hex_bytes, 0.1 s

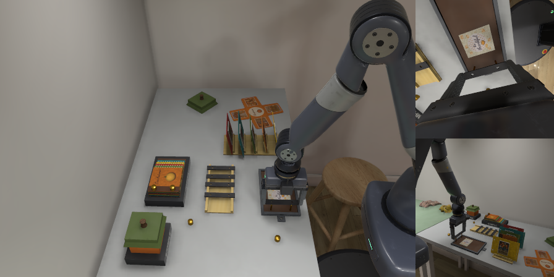R 184 813 633, 0 100 0, 100 0 -7, 98. Base. Camera 869, -3 66 75, 100 5 0

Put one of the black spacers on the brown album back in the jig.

8057FE818800800800220800800800
